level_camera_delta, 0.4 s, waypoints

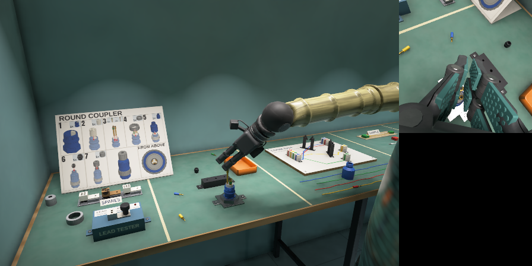R 78 352 785, -60 73 34, 49 0 87, 7. Camera 496, -1 31 95, 100 2 0

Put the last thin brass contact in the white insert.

R499504500500500500493
